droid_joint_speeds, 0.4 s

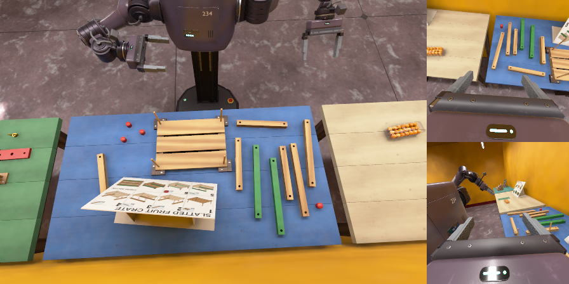R joints -12 56 37 142 -50 50 -98, 305 -111 357, 1 100 -7, 100 -2 -6, 110. L joints 97 146 -48 142 -78 26 -76, 256 467 308, 67 10 -73, 11 -99 -3, 110. Torso joints 703. Base. Camera 865 83 975, -35 -2 -94, -2 100 -1

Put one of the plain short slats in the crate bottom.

[-0.01, 0.00, 0.00, -0.02, -0.01, 0.01, -0.01, 0.00, -0.01, -0.01, 0.02, 0.01, 0.00, 0.00, 0.02, 0.00, 0.000, -0.054, 0.060, 0.211]
